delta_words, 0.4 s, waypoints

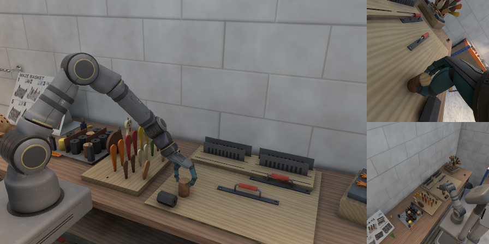R 9 590 902, 0 100 0, 90 0 -43, 36, tips 13 13 105, 18 62 105, 4 62 106. Base. Camera 657, 0 38 93, 100 -1 0

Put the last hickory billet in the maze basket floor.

R left 5 up 74 away 4 ccw 4 close 17t501514498i499491498m500494499 B500500500
